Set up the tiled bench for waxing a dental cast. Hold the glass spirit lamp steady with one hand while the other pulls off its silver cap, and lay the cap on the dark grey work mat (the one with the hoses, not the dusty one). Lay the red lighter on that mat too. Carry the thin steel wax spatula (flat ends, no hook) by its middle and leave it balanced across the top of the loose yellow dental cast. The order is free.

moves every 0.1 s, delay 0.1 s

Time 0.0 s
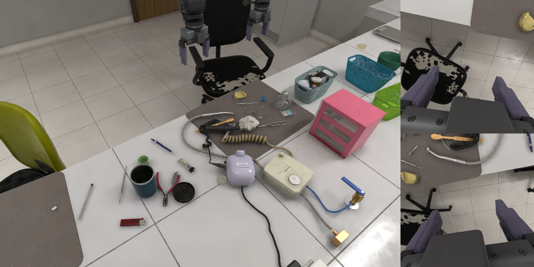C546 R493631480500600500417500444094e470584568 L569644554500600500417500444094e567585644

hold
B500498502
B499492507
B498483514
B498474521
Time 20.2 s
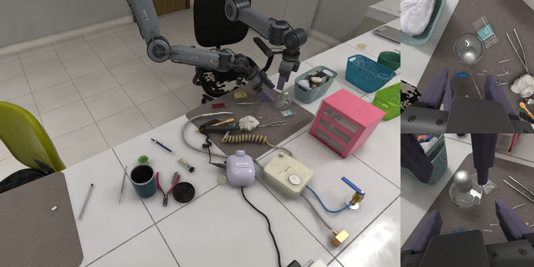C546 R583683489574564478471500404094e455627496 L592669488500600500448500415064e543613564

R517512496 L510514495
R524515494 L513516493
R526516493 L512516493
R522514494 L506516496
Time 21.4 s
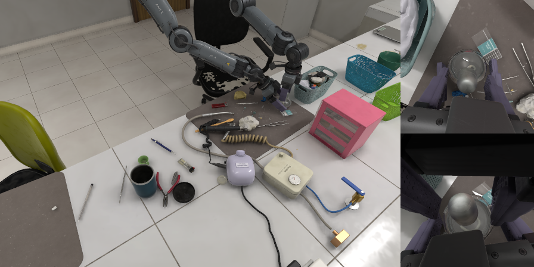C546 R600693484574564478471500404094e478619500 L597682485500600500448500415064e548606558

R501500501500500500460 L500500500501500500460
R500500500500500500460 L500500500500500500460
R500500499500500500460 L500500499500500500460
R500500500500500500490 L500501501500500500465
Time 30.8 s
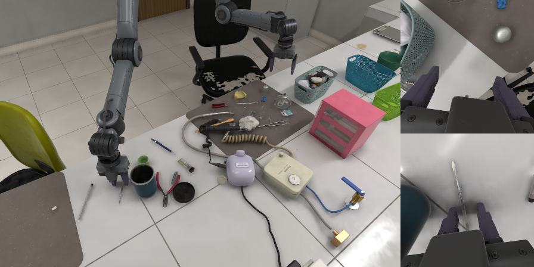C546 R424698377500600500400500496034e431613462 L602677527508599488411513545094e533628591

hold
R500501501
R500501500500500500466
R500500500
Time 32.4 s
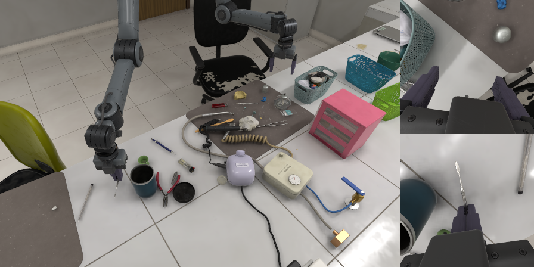C546 R424686377500600500400500496005e431616466 L602677527508599488411513545094e533628591

hold
hold
R503497509
R506494520499499500500
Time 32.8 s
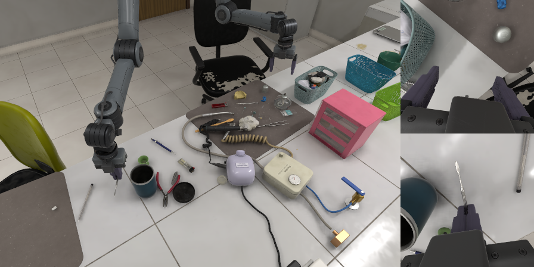C546 R424686378500600500400500496005e431616466 L602677527508599488411513545094e533628591

R510493533499498500500
R513491541499498500500
R516489545499497500500
R519489546499497500500
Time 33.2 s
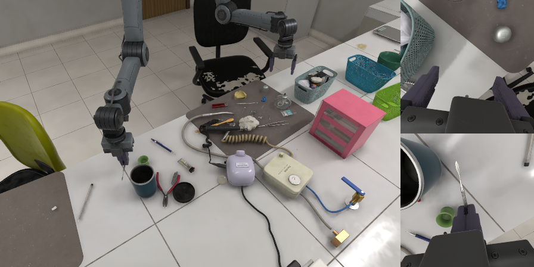C546 R430681395500600497400500492005e434627487 L602677527508599488411513545094e533628591

R523491545499498499500
R527493544499497499500
R530494542499495500500
R531494539499494500500
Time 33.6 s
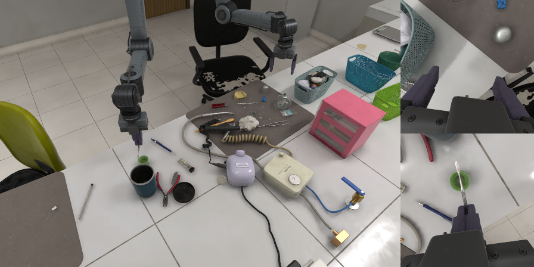C546 R440678412501600495401500488005e435631503 L602677527508599488411513545094e533628591

R532495536499489500500
R532497534499484500500
R533498532500482501500
R534498531500482501500
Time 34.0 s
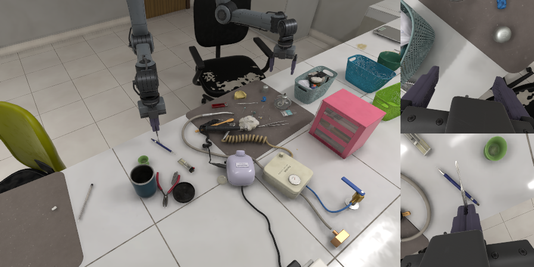C546 R455676428501600493405499469005e434632518 L602677527508599488411513545094e533628591

R535498530500483501500
R536498530500483500500
R537499528500482500500
R538500527500482501500
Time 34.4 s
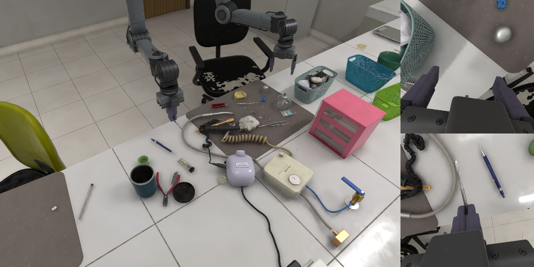C546 R473675443501600493419497442005e429632525 L602677527508599488411513545094e533628591

R537500527500482501500
R537500527500482501500
R538501527500483501500
R538501527501483501500
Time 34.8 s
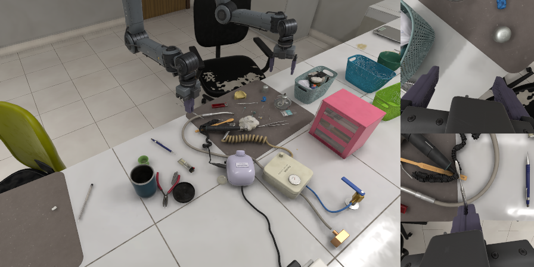C546 R491675454500600493438495422005e427632522 L602677527508599488411513545094e533628591

R537501527501482501500
R537501528501482500500
R536502529501483501500
R537502529501483501500
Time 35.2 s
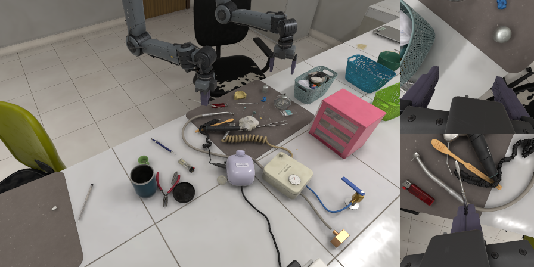C546 R508676467500600494461495408005e432632518 L602677527508599488411513545094e533628591

R538503529501483501500
R539503532502484500500
R538504534502485500500
R538506535502485500500
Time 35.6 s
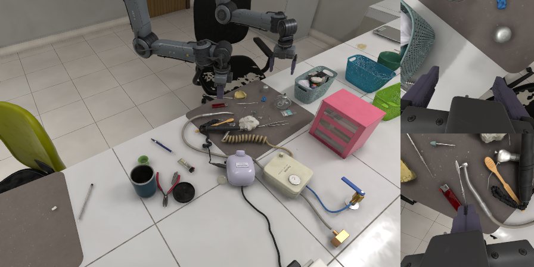C546 R525677480500600496486496401005e441632515 L602677527508599488411513545094e533628591

R538507535502485500500
R536507535502486500500
R533507534501487500500
R528507530501488500500
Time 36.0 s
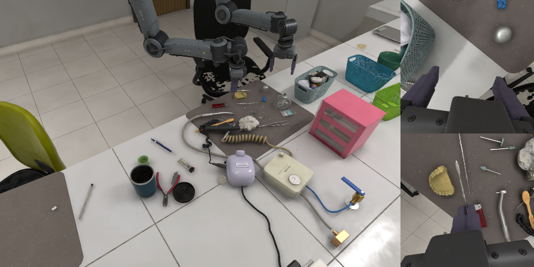C546 R541681495500600498508498400005e453630514 L602677527508599488411513545094e533628591

R521506523502491500500
R514504515501494500500
R507502507
hold
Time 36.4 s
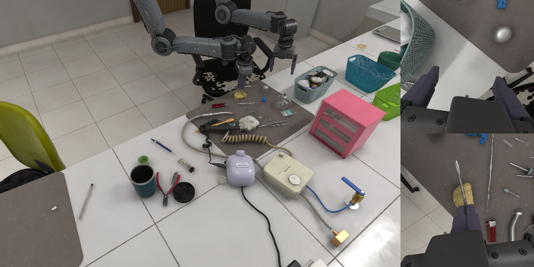C546 R548683502500600500517500402005e459629514 L602677527508599488411513545094e533628591

hold
hold
R500509501
R500518501
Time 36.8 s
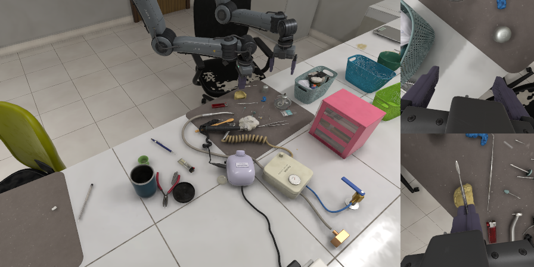C546 R549684503500600500517500402005e459629514 L602677527508599488411513545094e533628591

R500519500
R500515500
R500512500
R500509500500500500510
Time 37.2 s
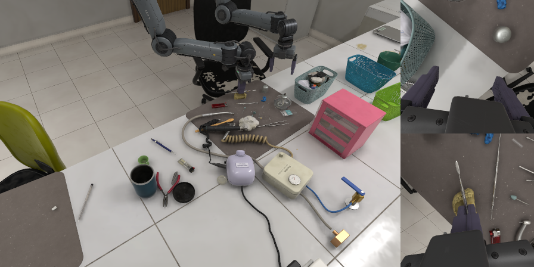C546 R548691503500600500517500402005e459629512 L602677527508599488411513545094e533628591

R500505500
hold
hold
hold
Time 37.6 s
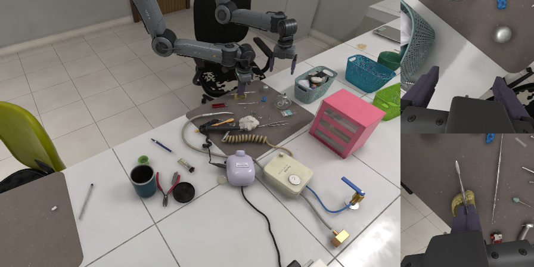C546 R548693503500600500517500402015e459629512 L602677527508599488411513545094e533628591

hold
hold
hold
R500492500
R499485500
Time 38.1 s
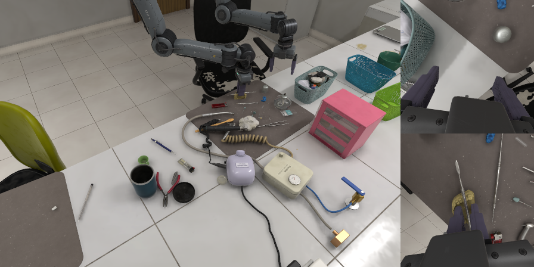C546 R548692503500600500517500402015e459629512 L602677527508599488411513545094e533628591

R500489500
hold
hold
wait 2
Re499500505
